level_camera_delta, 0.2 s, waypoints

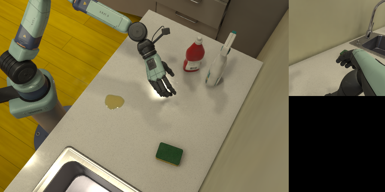R 108 972 532, 60 77 -20, -3 -23 -97, 82, tips 15 -2 124, 21 96 125, 3 96 125, -12 97 122, -27 97 106. Camera 1100, 0 90 44, 100 0 0

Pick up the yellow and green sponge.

R483511427500512500501t500500500i500500500m500500500r500500500l500500500
